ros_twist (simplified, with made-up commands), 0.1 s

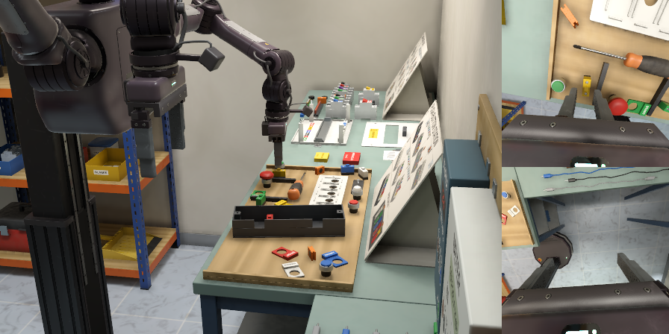R 380 -481 403, 0 0 -100, 0 -100 0, 110. L 364 412 69, 0 1 -100, 14 -99 -1, 29. Base. Camera 725 -1306 711, -24 91 -35, 97 24 -4

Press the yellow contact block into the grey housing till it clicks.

right_twist: {linear: {x: 0.000, y: 0.000, z: 0.000}, angular: {x: 0.00, y: 0.00, z: 0.00}}
right_gripper: {position: 0.110}
left_twist: {linear: {x: 0.006, y: -0.010, z: 0.000}, angular: {x: 0.00, y: 0.00, z: 0.00}}
left_gripper: {position: 0.029}
cmd_vel: {linear: {x: 0.000, y: 0.000}, angular: {z: 0.00}}
